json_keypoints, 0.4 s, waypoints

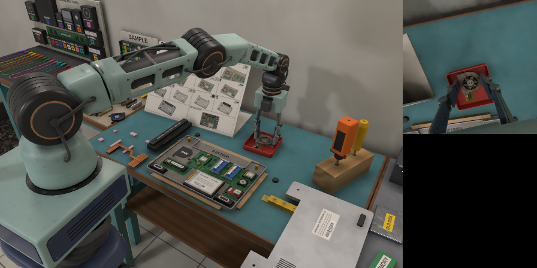R 681 -222 32, 0 1 -100, -3 -100 -1, 57. Base. Camera -277 -503 709, 72 41 -56, 49 -87 -2
{"arm": {"points": [680.7, -222.4, 152.0, 681.6, -183.4, 32.2, 679.4, -260.1, 31.8]}, "base": [0.0, 0.0, 0.000]}

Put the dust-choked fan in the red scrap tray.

{"arm": {"points": [680.7, -222.4, 151.0, 681.9, -175.9, 31.3, 679.2, -267.6, 30.7]}, "base": [0.0, -0.1, 0.000]}
